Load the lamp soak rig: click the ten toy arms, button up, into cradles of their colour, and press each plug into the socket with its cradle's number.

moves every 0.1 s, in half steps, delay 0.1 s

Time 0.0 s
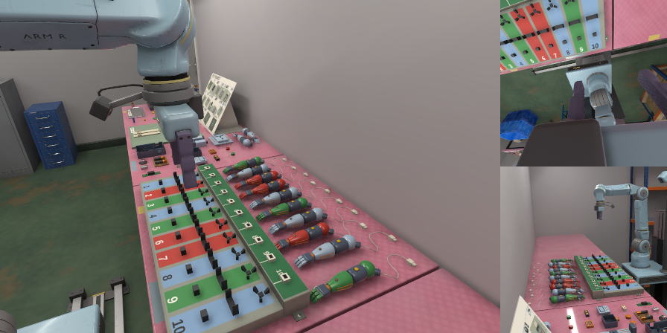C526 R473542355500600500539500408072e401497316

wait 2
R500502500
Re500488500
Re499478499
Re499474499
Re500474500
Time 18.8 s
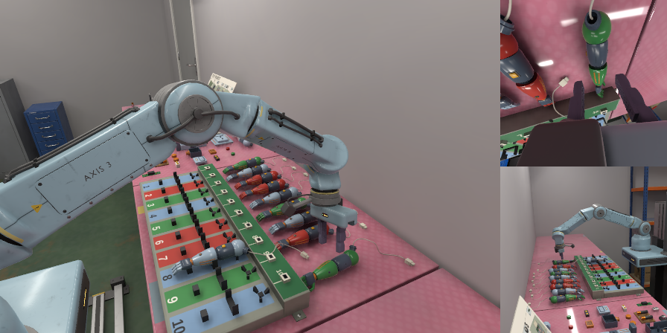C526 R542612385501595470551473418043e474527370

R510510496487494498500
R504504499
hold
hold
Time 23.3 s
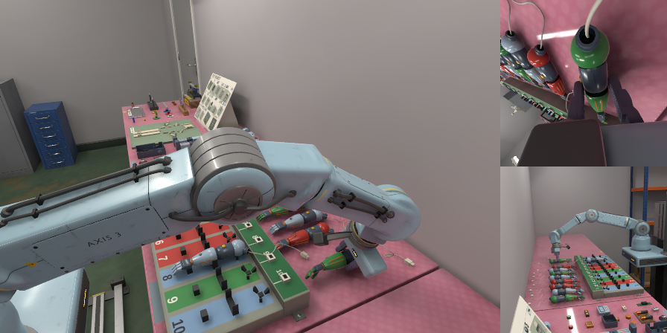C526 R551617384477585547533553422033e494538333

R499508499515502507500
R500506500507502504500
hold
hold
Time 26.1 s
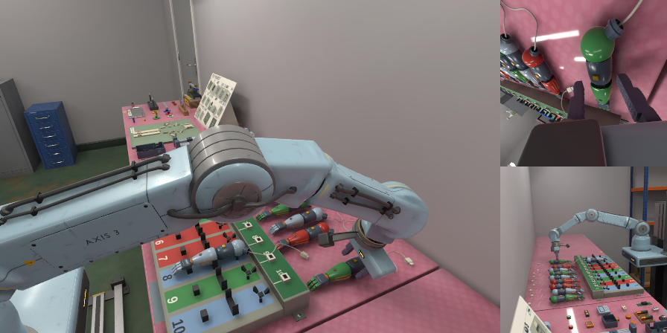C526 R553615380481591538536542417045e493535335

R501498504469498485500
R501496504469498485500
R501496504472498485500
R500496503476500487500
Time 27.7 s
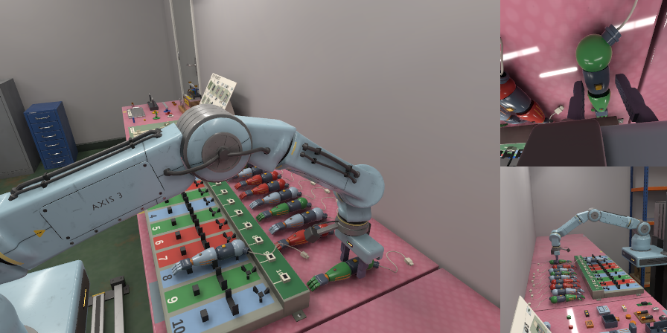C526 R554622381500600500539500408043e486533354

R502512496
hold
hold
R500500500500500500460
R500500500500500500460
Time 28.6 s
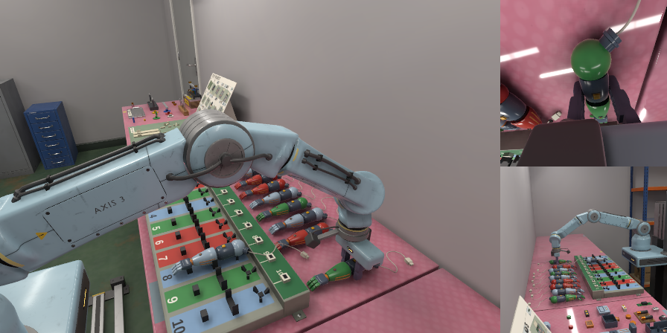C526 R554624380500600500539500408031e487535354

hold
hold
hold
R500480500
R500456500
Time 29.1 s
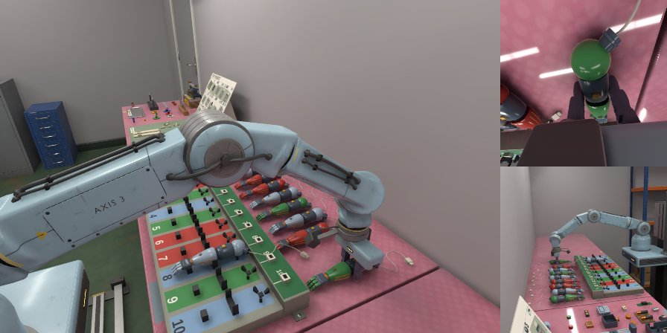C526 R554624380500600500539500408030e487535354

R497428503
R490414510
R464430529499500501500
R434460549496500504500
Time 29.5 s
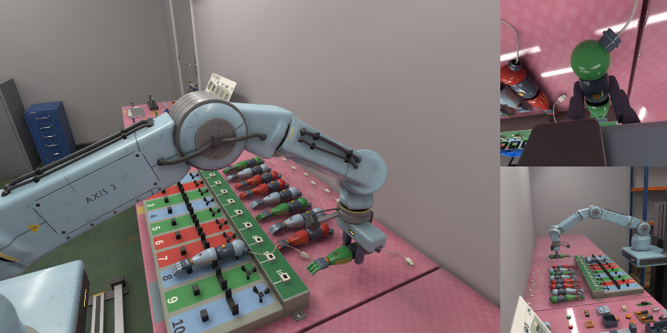C526 R553610381500600500539500408030e484526353

R410486547
R400496523497500503500
R397502493
R397506473
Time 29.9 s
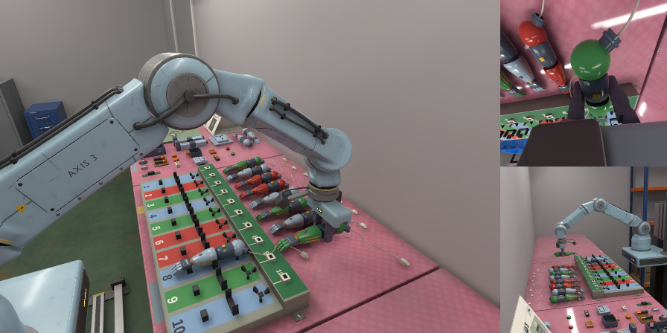C526 R535605389498600498539499408030e473513359

R398506459
R399506455
R401506454
R401506454
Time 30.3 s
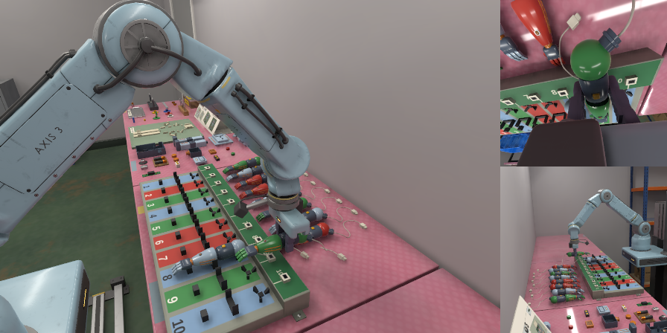C526 R513606382498600498539499408030e463498356

R405506455
R411506458
R431504469499500501500
R454504480
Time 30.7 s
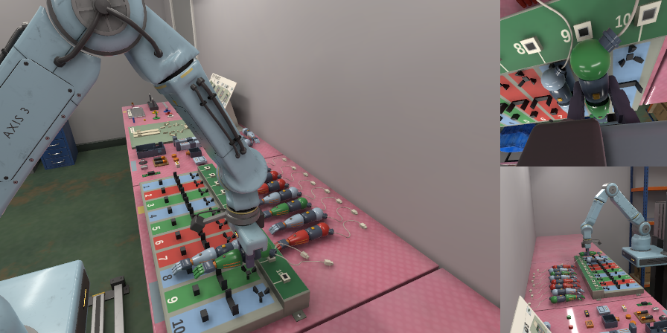C526 R490608372498600498539499408030e453487352

R478502491
hold
hold
hold
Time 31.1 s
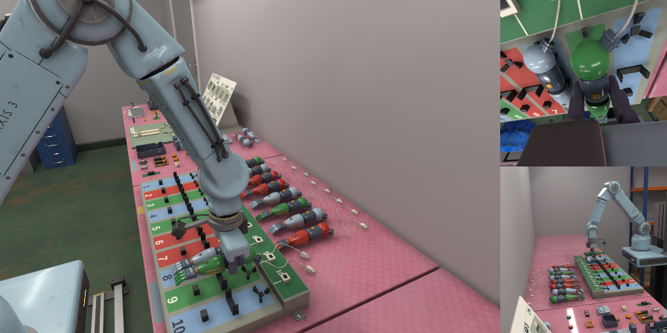C526 R486608371498600498539499408030e452486352

R500500500
hold
hold
hold
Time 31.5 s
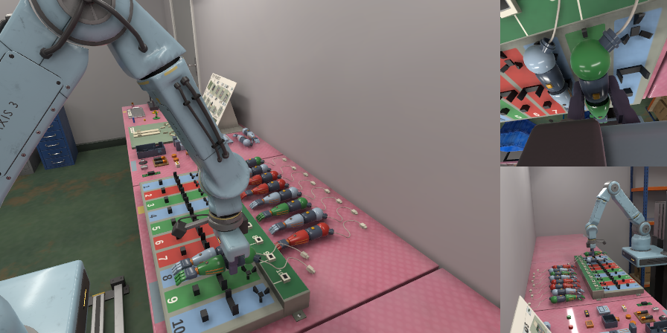C526 R486608371498600498539499408030e452486352

R500514500500498500500
R500530500
R500538500
R500536500499500499500
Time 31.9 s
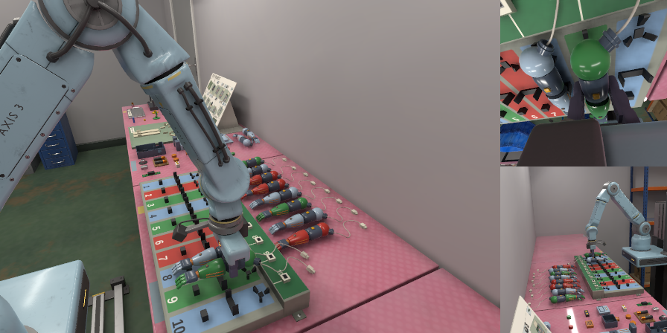C526 R486611371498600498540499408030e454488353

R500530500
R500524500
hold
R499520499
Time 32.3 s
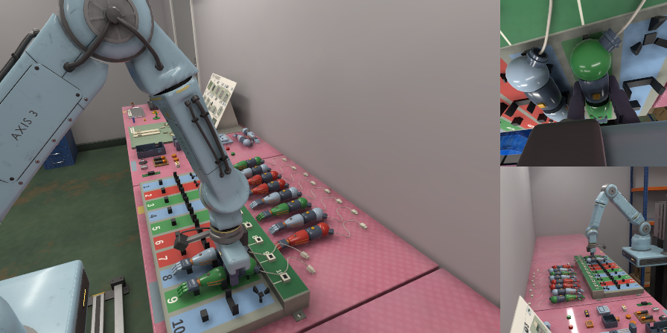C526 R486616371499600497540498408031e456491355

hold
hold
R500508500
R500500500500500500500
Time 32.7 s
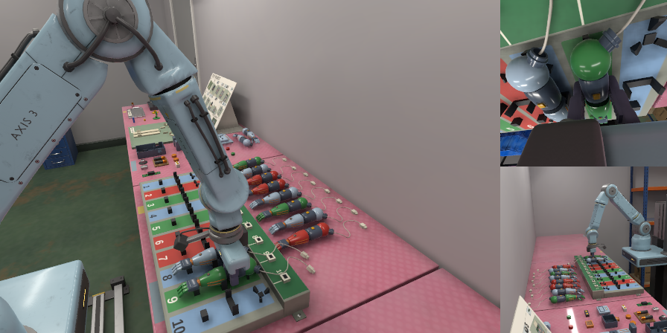C526 R486616371499600497540498408030e456491356

R500498500
hold
hold
R500500500
R500502500500500500510
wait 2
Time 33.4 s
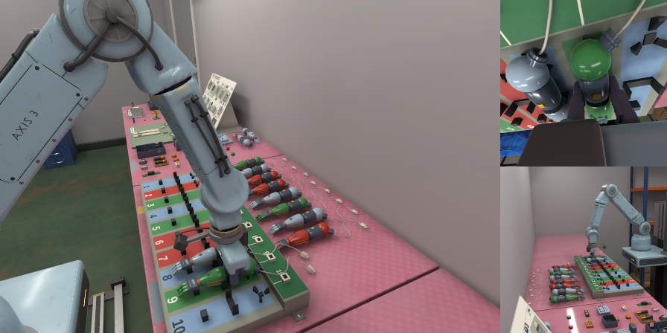C526 R486616371499600497540498408032e456491355

hold
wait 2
R500500503
R497494506500500500503
R497478506
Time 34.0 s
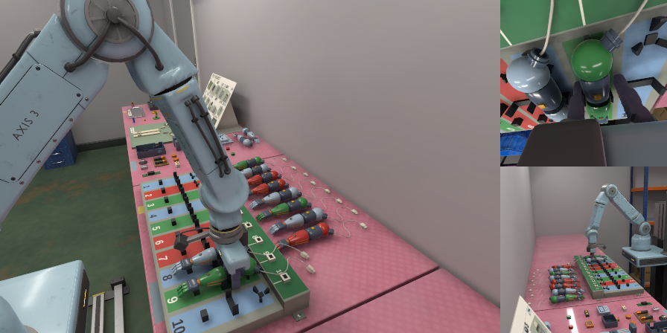C526 R486616371499600497540498408041e455491356

R500460503500500500507
R510442510
R523434522
R550456541
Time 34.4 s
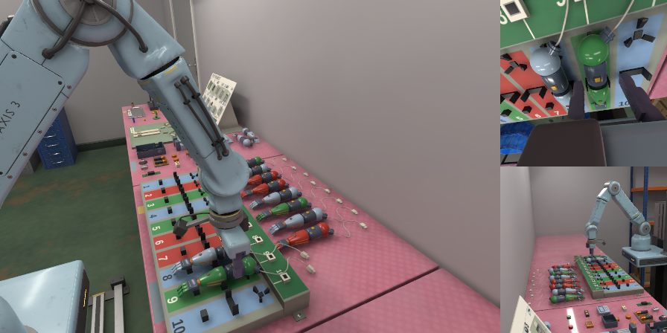C526 R487606373499600497540498408048e451486353

R573486560501498499500
R583504570
R583504570503500500500
R583504570
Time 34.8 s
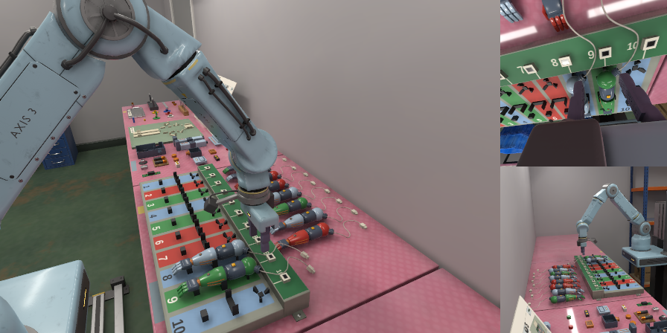C526 R503603386500600498540498409048e454491356

R585508569
R582516569501498499500
R582526566
R575536561503500500500
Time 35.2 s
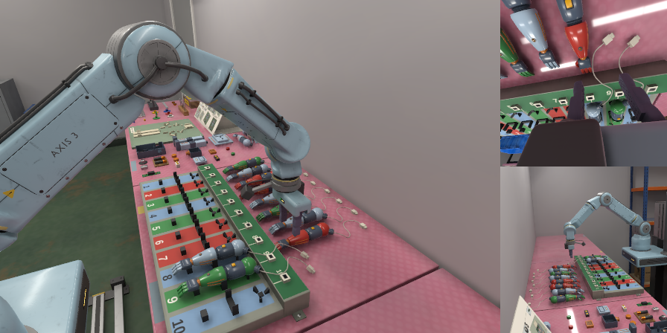C526 R522605400500600499541499409048e464505364

R566542555
R549538539501500499500
R532528525
R515514513
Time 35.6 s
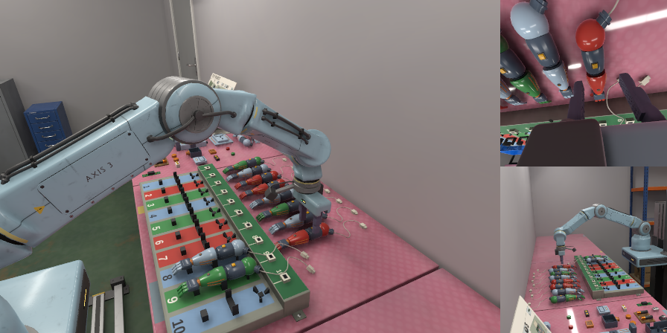C526 R534613411499600499541500409048e473524370

hold
R500500500501500499500
hold
hold
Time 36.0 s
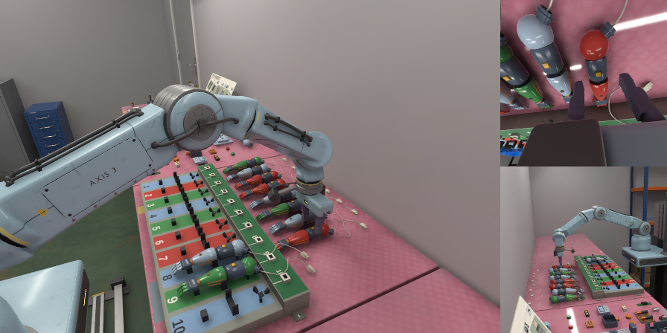C526 R536614412500600500541500409048e474528371

R500512497500500500497
R500524497500500500495
R502534496
R503538494
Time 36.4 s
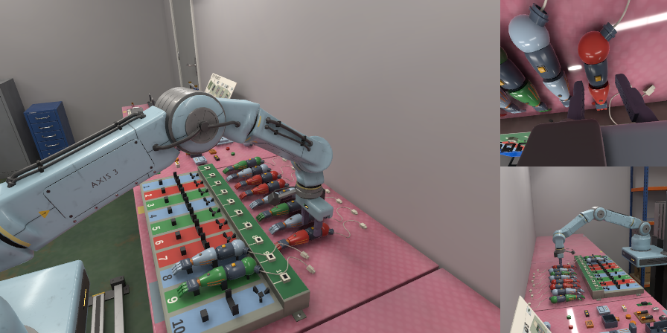C526 R536618411500600500541500409043e475529371

R503534494
R502524496
R500510497
hold
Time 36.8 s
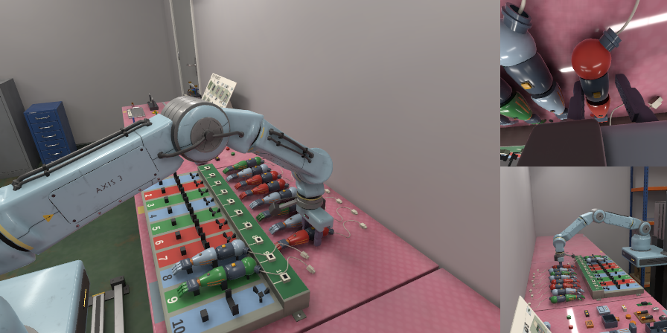C526 R536624410500600500541500409043e476533371

hold
R500500500500500500460
R500500500500500500460
R500500500500500500460
hold
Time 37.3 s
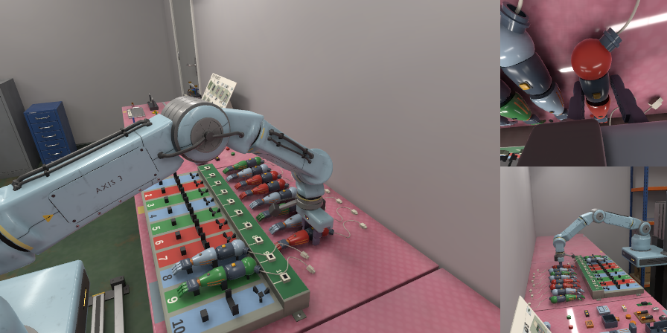C526 R536624410500600500541500409032e476533371

hold
hold
hold
hold
R500484500
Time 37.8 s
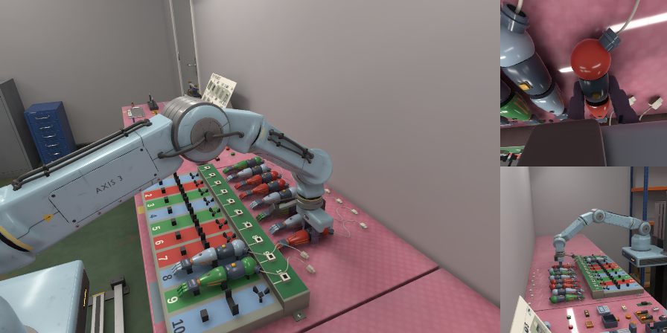C526 R536624410500600500541500409030e476533371

R500462500
R499434501
R494420506
R470430520499502501500
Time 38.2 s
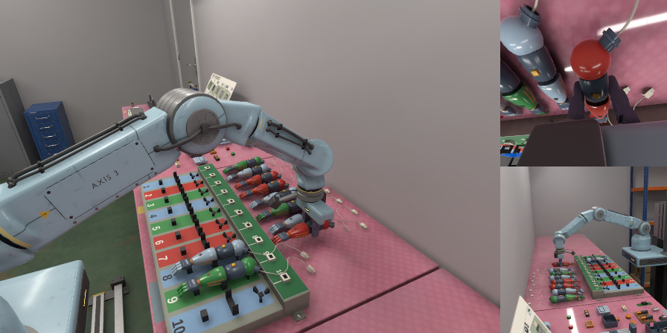C526 R536614410500600500541500409030e474525370

R440452535497502503500
R416478533497502503500
R406494520497502503500
R402502496
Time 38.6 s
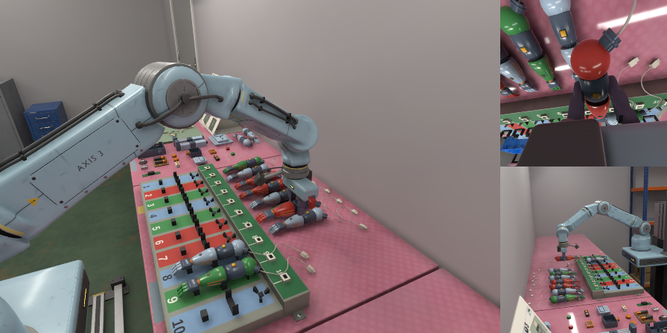C526 R525605416499600499540499408030e466517373

R404506478499500501500
R402506464
R406506459
R408506458
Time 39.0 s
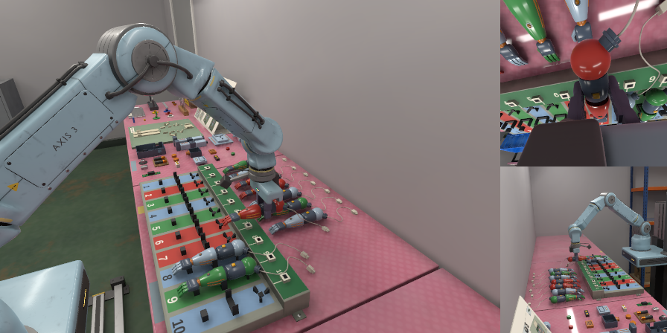C526 R503606413498600498539499408030e456504372

R408506458
R412506460
R422506461
R440504472
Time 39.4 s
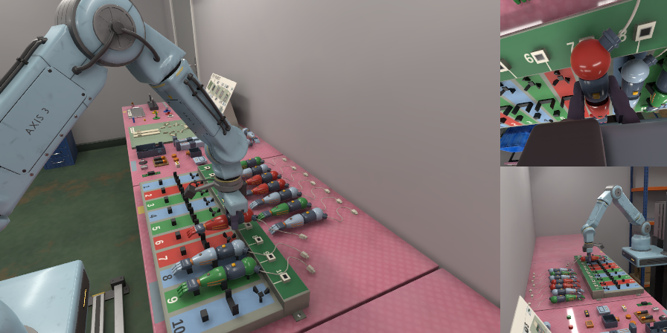C526 R481608403498600498539499408030e444491369

R461502482
R480502491
hold
hold
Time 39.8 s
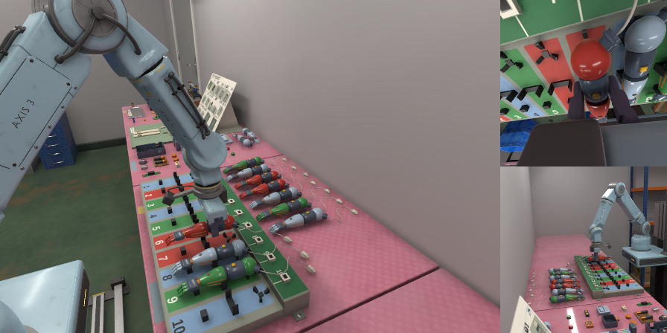C526 R473608400498600498539499408030e442489368

hold
hold
hold
hold
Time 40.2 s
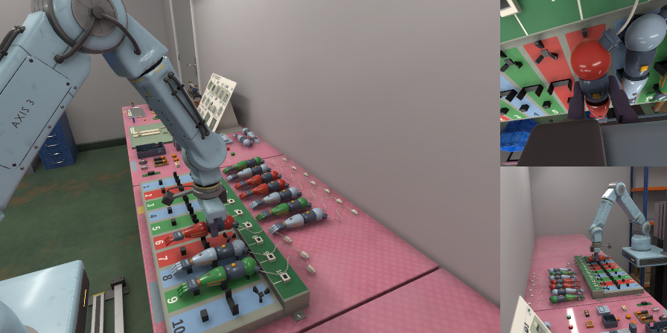C526 R473608400498600498539499408030e442489368

R500514500
R500530503
R500538503
R500536500
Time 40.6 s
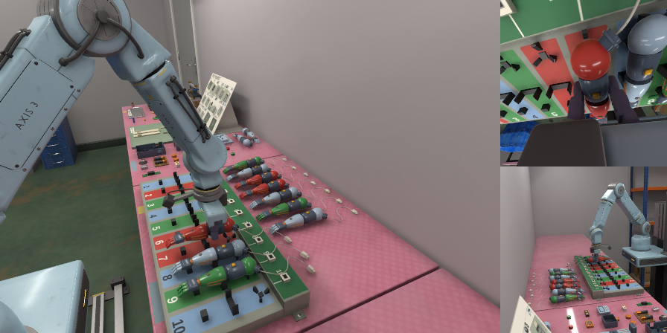C526 R473611400498600498539499408030e443491370

R499530499
R500524500
R500520500
hold
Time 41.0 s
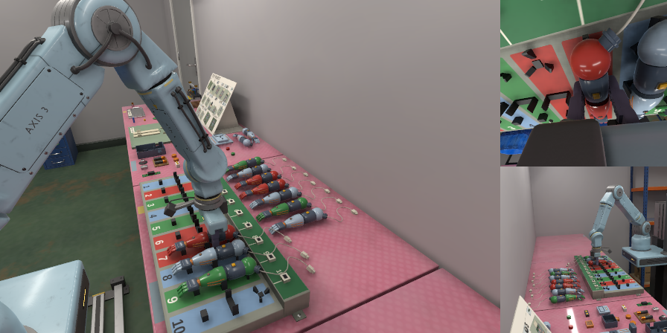C526 R473616400499600498539498408030e445494372

hold
R500508500
R500500500500500500500
R500498500
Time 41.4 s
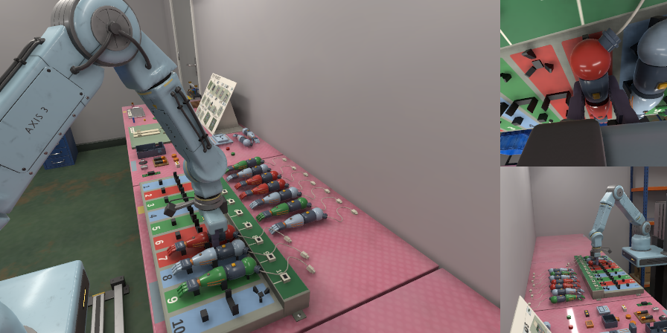C526 R473616400499600498539498408030e445494372

hold
hold
R500500500
R500502500500500500510
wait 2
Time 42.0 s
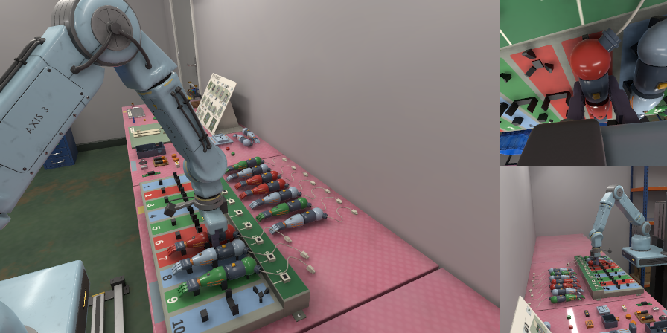C526 R473616400499600498539498408030e445494372

R500502500
hold
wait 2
R500498503
R498494507500500500503
